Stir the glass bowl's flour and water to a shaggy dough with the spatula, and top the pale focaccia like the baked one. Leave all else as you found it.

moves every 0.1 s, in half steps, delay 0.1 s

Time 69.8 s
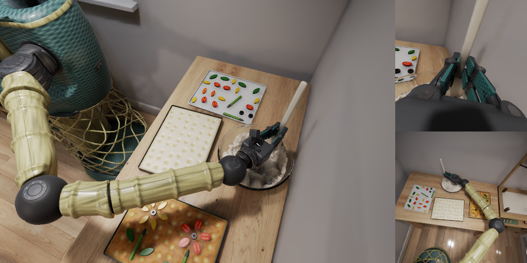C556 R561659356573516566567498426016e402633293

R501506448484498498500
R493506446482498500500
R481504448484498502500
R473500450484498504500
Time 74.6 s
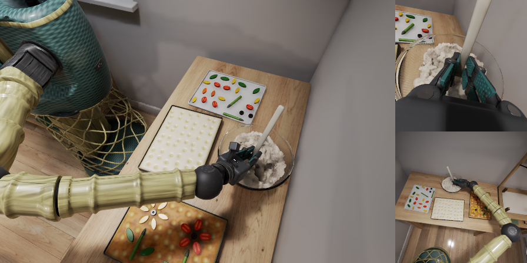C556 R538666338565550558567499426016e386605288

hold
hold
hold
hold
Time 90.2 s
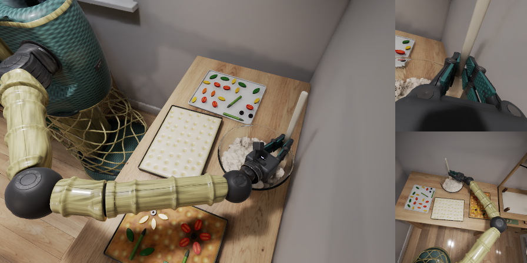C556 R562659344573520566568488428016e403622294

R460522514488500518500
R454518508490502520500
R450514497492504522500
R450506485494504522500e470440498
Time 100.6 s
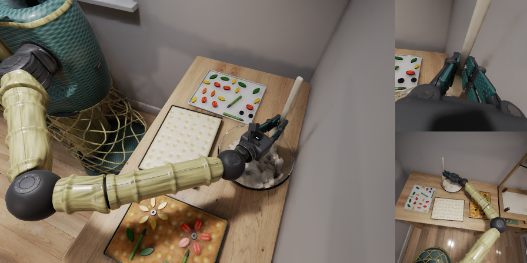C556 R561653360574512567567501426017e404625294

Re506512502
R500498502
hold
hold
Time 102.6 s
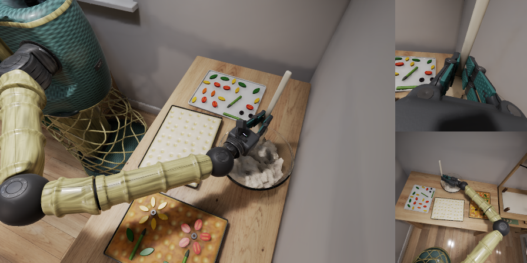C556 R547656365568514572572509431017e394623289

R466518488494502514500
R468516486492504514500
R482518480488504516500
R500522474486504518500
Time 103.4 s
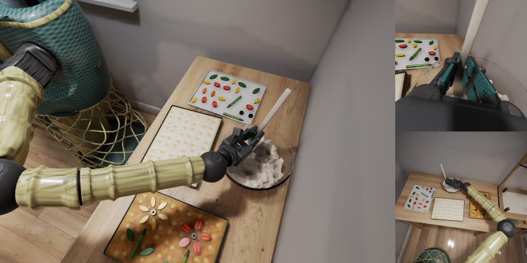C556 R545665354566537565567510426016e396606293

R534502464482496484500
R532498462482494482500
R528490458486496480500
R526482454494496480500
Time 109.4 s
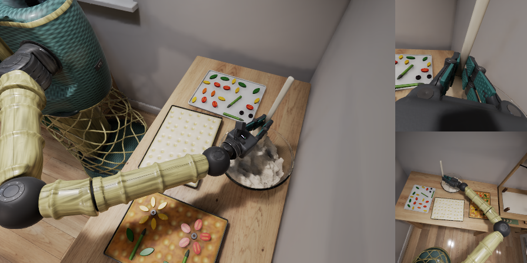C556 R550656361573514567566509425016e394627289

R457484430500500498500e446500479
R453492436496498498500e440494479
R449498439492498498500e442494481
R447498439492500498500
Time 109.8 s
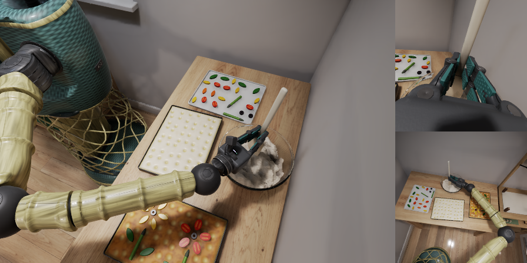C556 R540652345574511567567506426016e379628283

R447500443492498500500
R451502447490498502500
R457508452488498506500
R478518472484498512500
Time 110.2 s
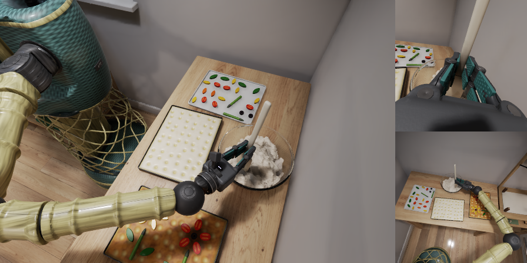C556 R529653332573516566567501426016e367625280

R502526494480500518500
R526538520476500524500
R540544538476500526500e566440525
R553544549478502524500
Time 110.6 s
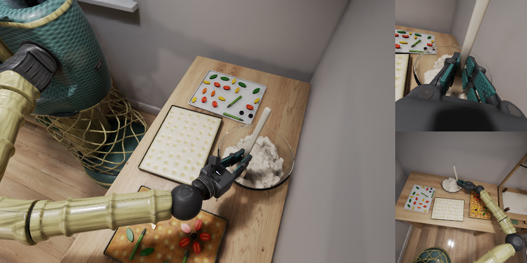C556 R530660332569536563568500426016e375614283

R557538553484502518500
R555524551494500506500
R553512549504500494500
R546504546510500488500
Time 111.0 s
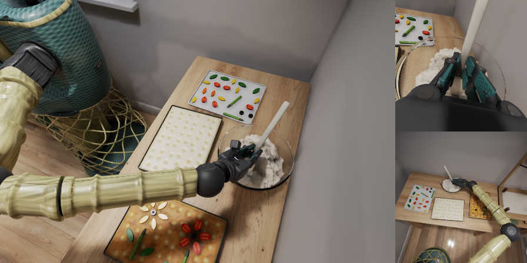C556 R542666342565548559568500426017e391609290

R542496540512502486500
R540490540514500484500
R538490536514500484500
R522496522510500490500e512546500
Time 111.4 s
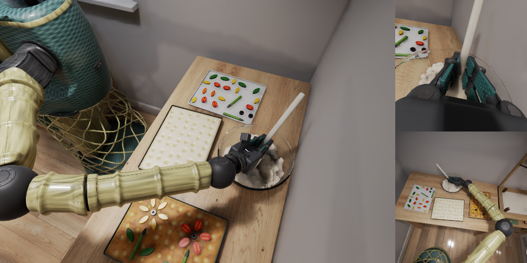C556 R551666351569537563568500426016e398618291

R506498508e502524498
hold
hold
R500500502500500498500
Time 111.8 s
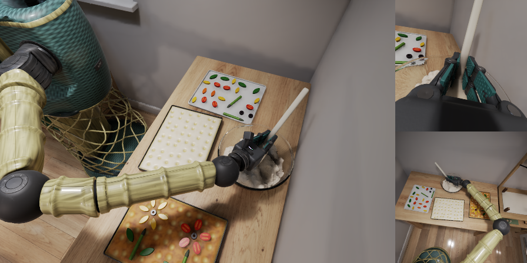C556 R553665352570533564567500426016e398621291

hold
hold
R516492518508500492500
R532484532514500486500
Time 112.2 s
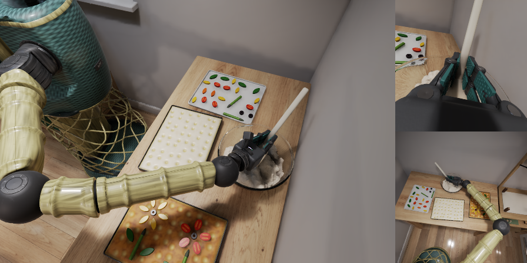C556 R553666352570532564567500426016e398621291

R532472526516500482500
R518456510516500480500
R490448482512500482500
R468452460506500486500
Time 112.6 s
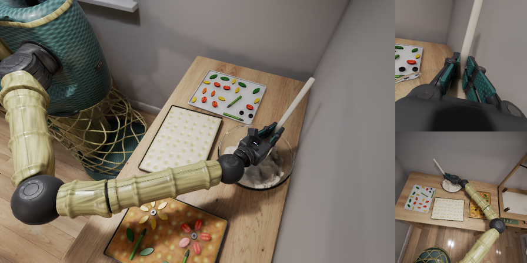C556 R559660357573517567568499426016e401632292

R451466445500500490500e444510473
R447482441496500494500e440504473
R447492439494498496500e440500475
R449496439494498498500
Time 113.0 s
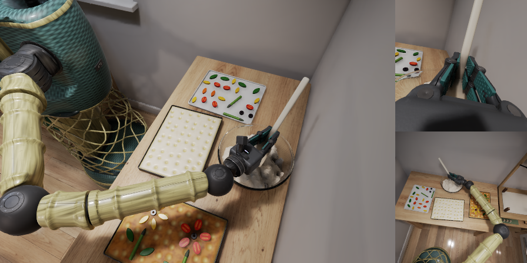C556 R549652344574511566567494426016e386634285

R455502436492498500500
R463502434492498502500
R475508438492500508500
R489518450488500514500
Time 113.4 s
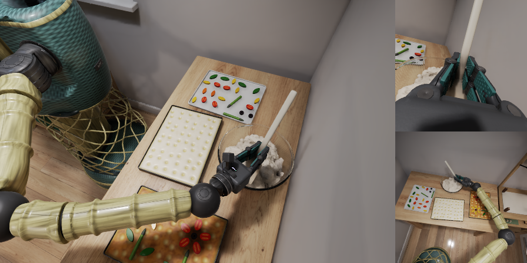C556 R540653330573515567568491427017e378631282

R514534488480500520500e526462510
R538544526476500522500e556454521
R556542539476500514500e568464527
R558528537484498504500e568484527
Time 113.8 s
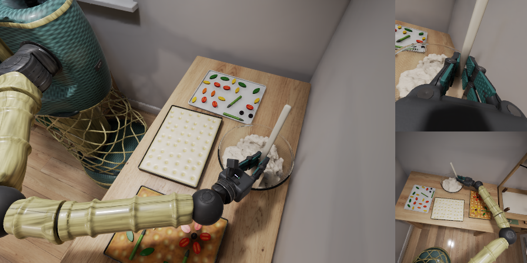C556 R544660329570533564570490429017e387623286

R554512537496498496500e558510523
R552500539504500488500e544530518
R546494544510500486500e534542514
R540492546514500488500
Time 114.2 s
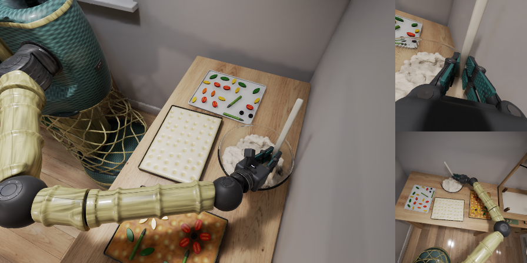C556 R555663336570534563570486430016e396625290

R531492550518502490500
R525490552520504492500
R517484554520502494500
R507478550520502494500
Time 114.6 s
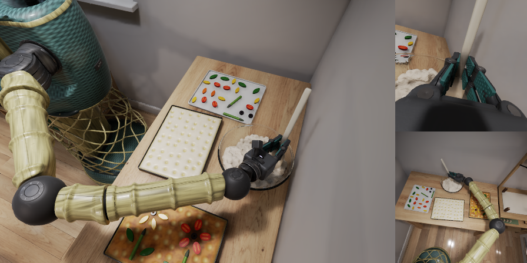C556 R563661347573520566568491427016e403634293

R480466526516502494500
R454458498512500494500
R436464473
R432482461
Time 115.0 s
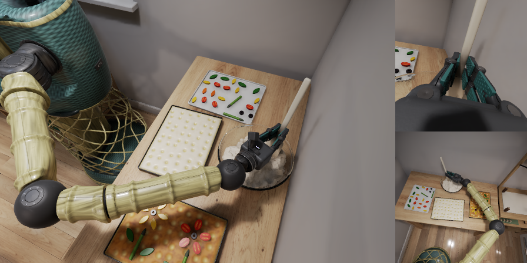C556 R558654351574511566567496426016e398636290

R432494455500498502500e430496471
R431498453500500504500e430496473
R433498451500500506500e432492477
R435498451500498506500
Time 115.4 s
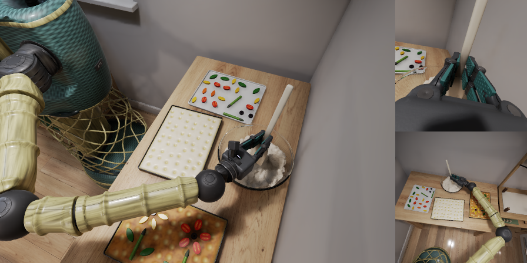C556 R542652340574512566567497426016e379635282

R437498451500498506500
R437500451
R444500457498500504500
R456500464
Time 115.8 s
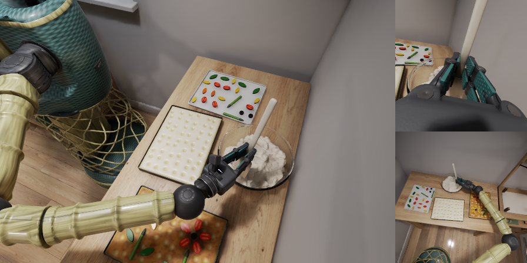C556 R528652329574514566567499426016e365633279

R476498482
hold
hold
hold
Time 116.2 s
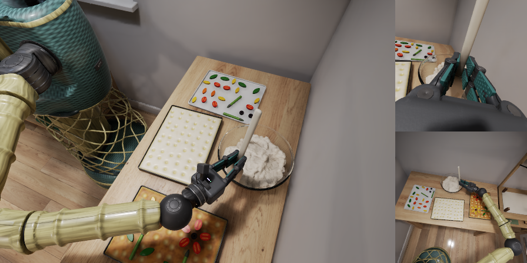C556 R523652326573515567567500426017e362633278

R500500500498500502500
hold
hold
R498500500
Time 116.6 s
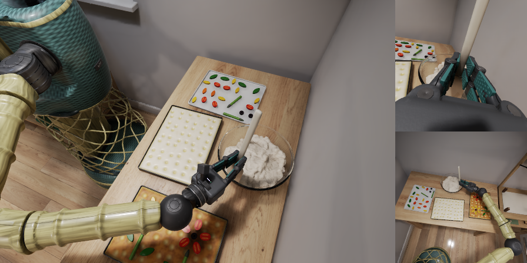C556 R523652326573515567567500426016e362632278

hold
hold
hold
hold
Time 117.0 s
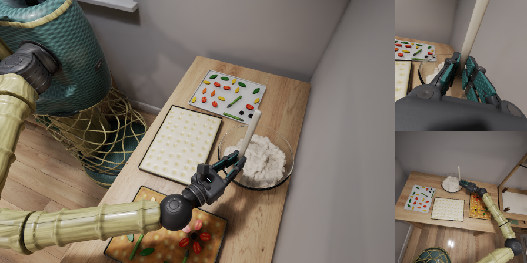C556 R523652326573515567567500426016e362632278

hold
hold
hold
hold
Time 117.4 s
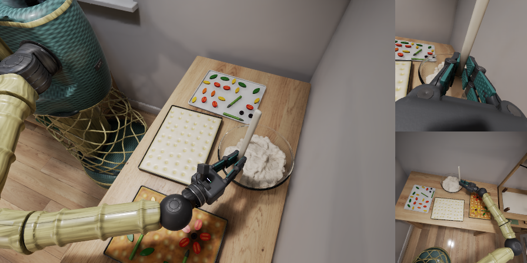C556 R523652326573515567567500426016e362632278

hold
hold
hold
hold
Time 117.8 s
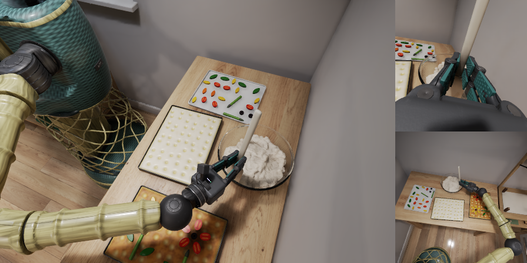C556 R523652326573515567567500426016e362632278

hold
hold
hold
hold
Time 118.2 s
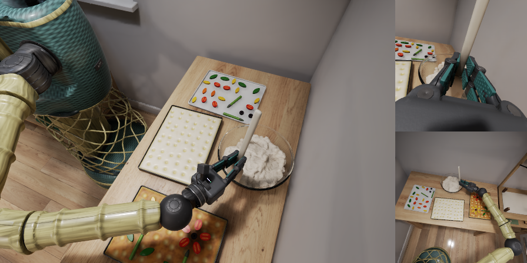C556 R523652326573515567567500426016e362632278

hold
hold
hold
hold
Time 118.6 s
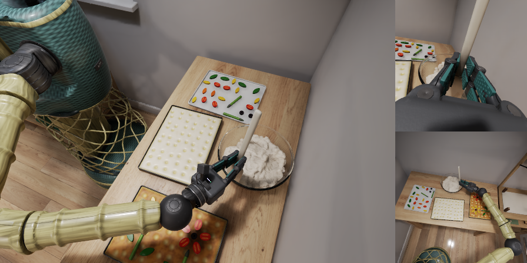C556 R523652326573515567567500426016e362632278

hold
hold
hold
hold
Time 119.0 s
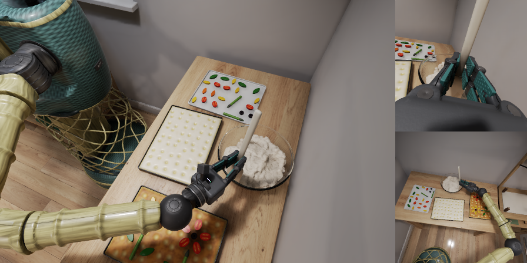C556 R523652326573515567567500426016e362632278

hold
hold
hold
hold
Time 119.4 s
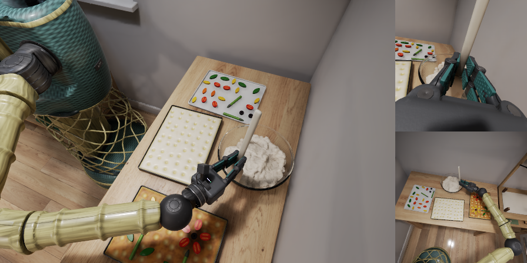C556 R523652326573515567567500426016e362632278

hold
hold
hold
hold
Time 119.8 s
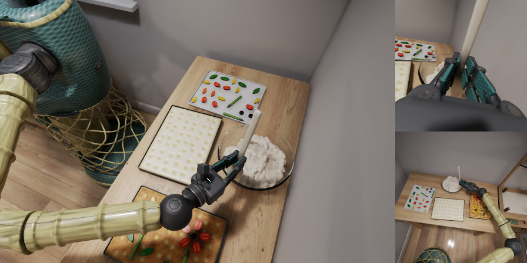C556 R523652326573515567567500426016e362632278

hold
hold
hold
hold
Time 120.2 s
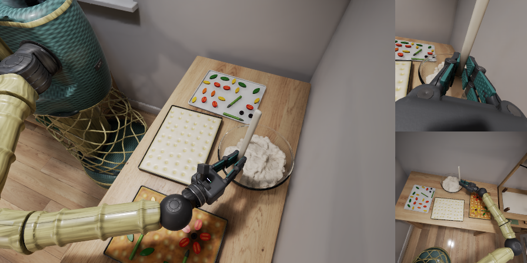C556 R523652326573515567567500426016e362632278

hold
hold
hold
hold
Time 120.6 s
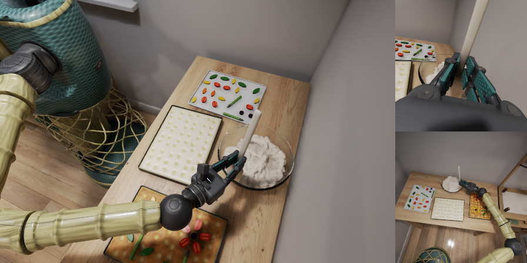C556 R523652326573515567567500426016e362632278

hold
hold
hold
hold
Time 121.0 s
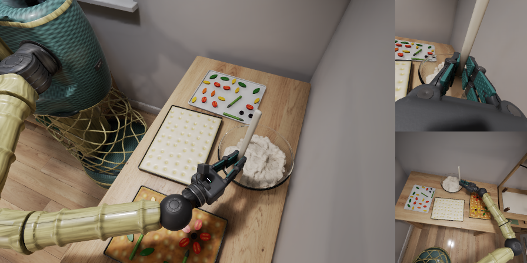C556 R523652326573515567567500426016e362632278

hold
hold
hold
hold
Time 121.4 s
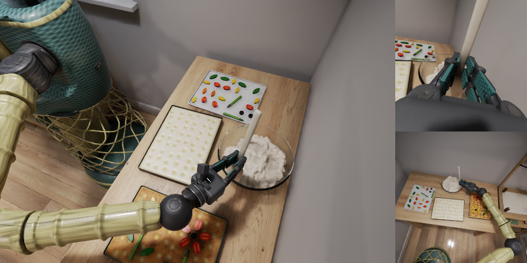C556 R523652326573515567567500426016e362632278

hold
hold
hold
hold
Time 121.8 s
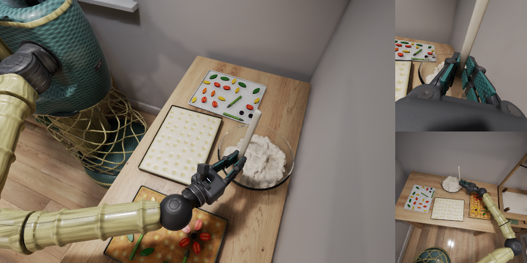C556 R523652326573515567567500426016e362632278

hold
hold
hold
hold
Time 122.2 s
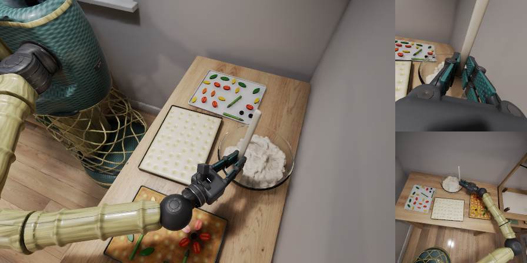C556 R523652326573515567567500426016e362632278

hold
hold
hold
hold
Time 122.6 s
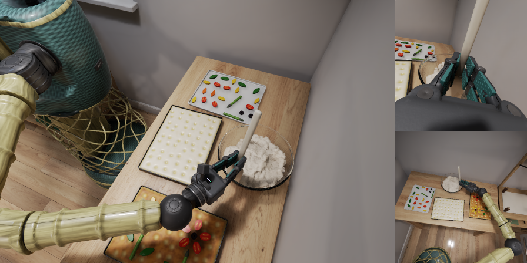C556 R523652326573515567567500426016e362632278

hold
hold
hold
hold
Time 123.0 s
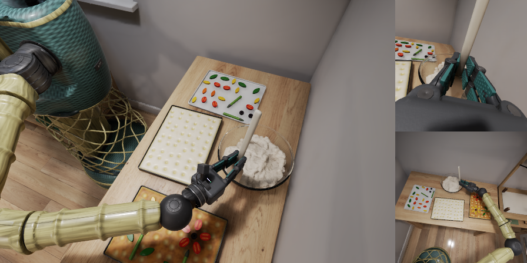C556 R523652326573515567567500426016e362632278

hold
hold
hold
hold
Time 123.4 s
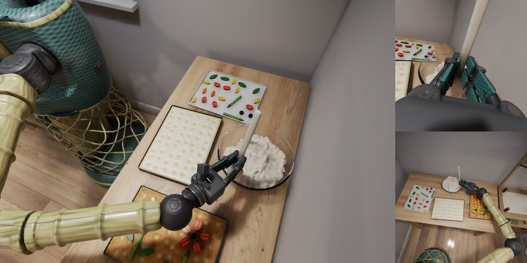C556 R523652326573515567567500426016e362632278

hold
hold
hold
hold
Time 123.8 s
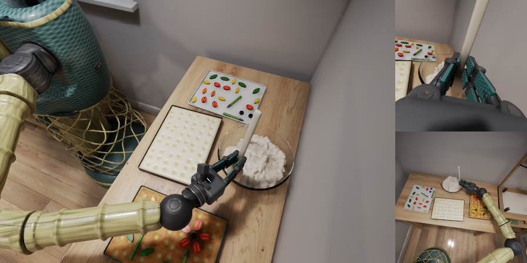C556 R523652326573515567567500426016e362632278

hold
hold
hold
R500498500
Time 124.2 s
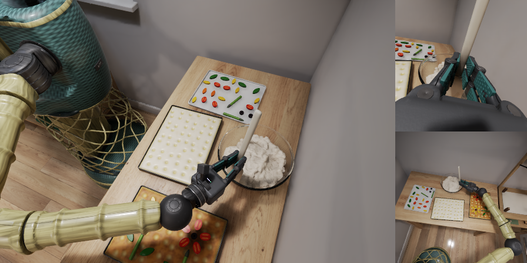C556 R523652326573515567567500426016e362632278

R502484502498500502500
R504464506496500502500
R506440512494498502500
R506430514494498504500e512468504
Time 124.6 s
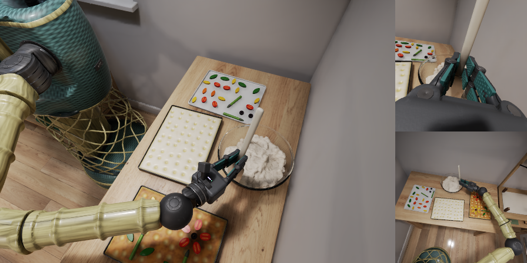C556 R524647326573517567568500426016e363628279

R492428508490496510500e498464502
R468438502482492514500
R434458495472488520500
R408484489466484526500
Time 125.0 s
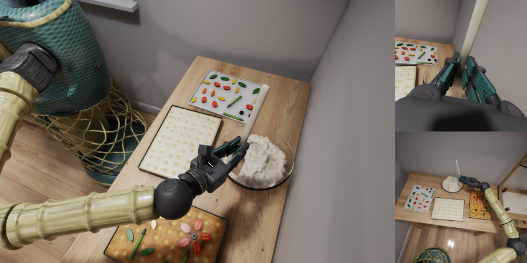C556 R520633327568530567571497430016e359619279

R394494483462482530500
R390498481460482532500
R390498481460482532500e460488498
R390496481460482532500e472490500
